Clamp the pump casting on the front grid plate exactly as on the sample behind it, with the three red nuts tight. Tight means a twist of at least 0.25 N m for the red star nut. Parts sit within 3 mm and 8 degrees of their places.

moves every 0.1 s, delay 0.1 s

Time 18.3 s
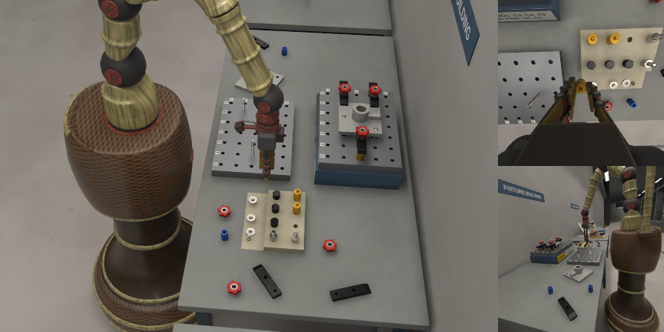C548 R506828543501600499493499400022e454668561

R476511539
R482512529
R489510516
R495507506
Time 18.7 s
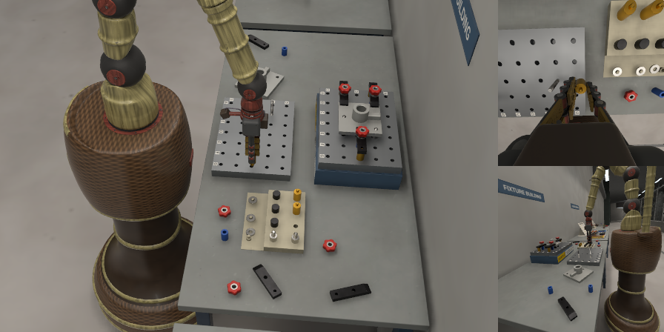C548 R496832560500600499493499400022e452668568

R498504502
R499501500500500500500
R499499500
R499499500
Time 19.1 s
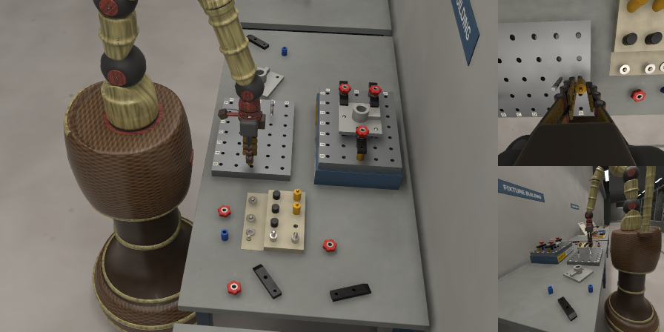C548 R495835562500600500493500400022e454669569

hold
hold
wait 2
R499498499
R499498498
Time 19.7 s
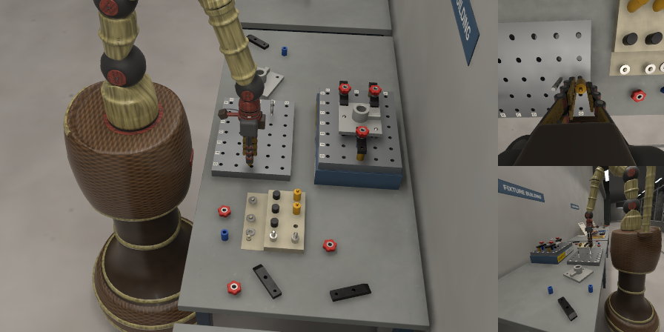C548 R495835562500600500493500400022e454669569

hold
hold
hold
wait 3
R502501501
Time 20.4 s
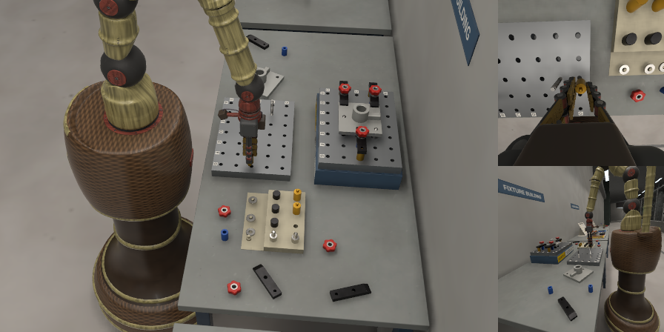C548 R495835562500600500493500400022e454669569

R504504502500501500500
R503507502
R501508500
R499509499
